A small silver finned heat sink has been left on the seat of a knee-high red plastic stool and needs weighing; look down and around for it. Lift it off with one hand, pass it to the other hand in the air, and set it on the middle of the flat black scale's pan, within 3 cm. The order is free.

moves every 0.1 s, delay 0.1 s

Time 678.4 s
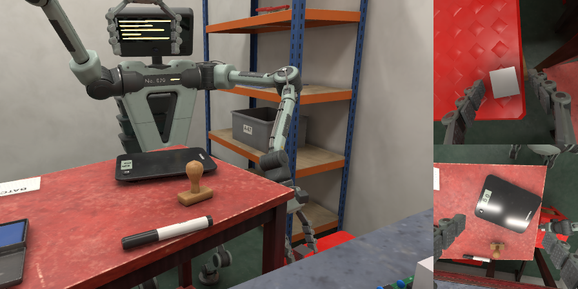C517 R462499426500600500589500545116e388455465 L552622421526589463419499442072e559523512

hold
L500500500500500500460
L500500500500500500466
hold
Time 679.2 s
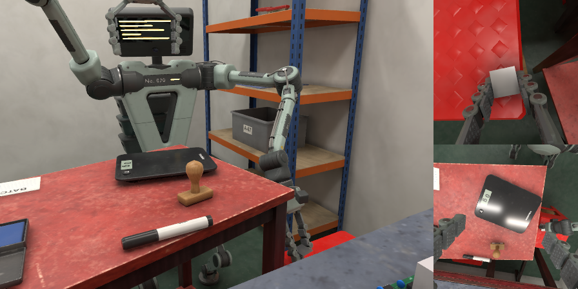C517 R462499426500600500589500545116e388455465 L552622421526589463419500442036e559523512

R504501499503503498500 L500488500
R506502498506507497500 L500478499499501501500
R509503496508510496500 L499469499498501504500
R512504495510511494500 L498466499497502509500e513485518
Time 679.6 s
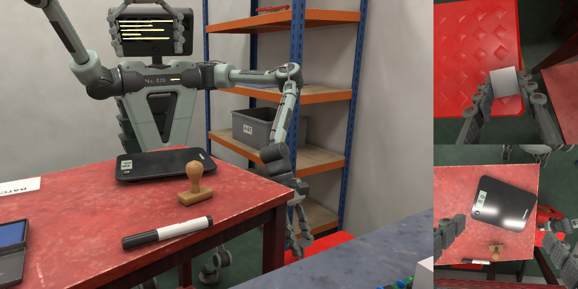C517 R465500425506599510594491534116e390457462 L552611421521589461418495443036e562518515

R514504495511512493500 L498467499495504513500e516487524
R514503495511513493500 L497467498494504515500
R514503495511514493500 L497468497494504516500
R514504494511513493500 L497468497494505516500
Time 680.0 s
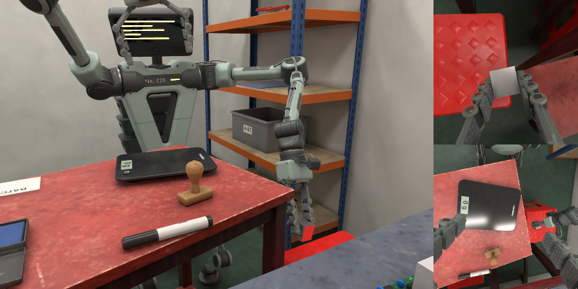C517 R471501423518596522596478515116e392461457 L551599420501589454418474449036e569515526

R514504494512513493500 L497469497493505516500
R514503495512513493500 L497468497493504516500
R514503494511513493500 L497468498493504516500
R515504494511514493500 L497468498493504515500e506507513
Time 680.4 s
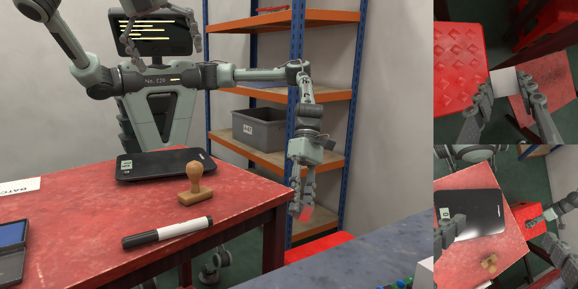C517 R478503420536587534593467487116e392467453 L549583419474579445425447459036e574518535

R514504494512514493500e495516489 L497469498494504515500
R514503494512513493500e493514489 L496468497494505516500
R514502494511513493464 L496468497493505516500
R514504494511513493500 L496469497493504516500
